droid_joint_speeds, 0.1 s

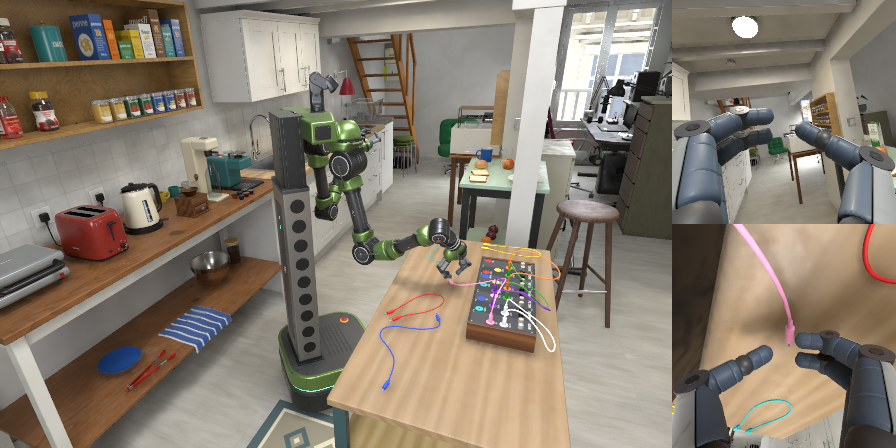R joints 53 7 116 34 -93 149, 405 -511 41, 7 12 -99, -99 14 -6, 21, tips 0 -20 130, 12 19 131, -12 18 131. L joints 41 2 143 58 -53 29, 497 473 450, 69 52 51, 69 -69 -22, 21, tips 0 20 130, 12 -18 131, -12 -18 131. Torso joints 529. Base. Camera -446 -1693 877, 28 88 -39, 95 -32 -5

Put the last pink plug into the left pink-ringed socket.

[-0.02, 0.00, -0.01, -0.01, 0.02, 0.01, 0.83, 0.000, 0.000, 0.000, 0.000, 0.000, 0.000, 0.000, 0.000, 0.000, 0.00, 0.00, 0.00, 0.00, 0.00, 0.00, 0.84, 0.000, 0.000, 0.000, 0.000, 0.000, 0.000, 0.000, 0.000, 0.000, 0.000, 0.000, 0.000, 0.00]
